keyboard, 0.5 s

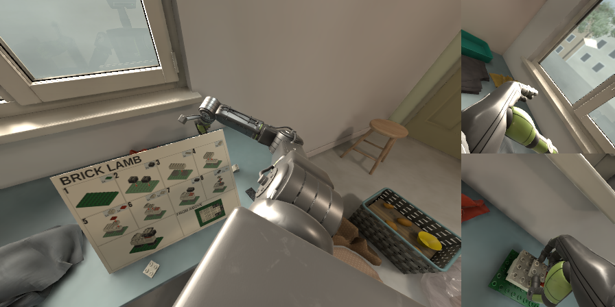R -137 464 594, 0 100 0, -48 0 88, 16, tips 17 24 107, 17 66 108, 7 45 63, -10 43 56, -22 42 51. L -524 194 -4, -13 12 98, 99 2 13, 96, tips 15 12 123, 21 -106 124, 4 -106 125, -13 -107 122, -28 -104 102. Head -59 44. Camera 1281, 0 70 72, 100 0 0

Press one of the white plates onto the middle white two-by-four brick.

R> d1 f1 k3 j4 x16
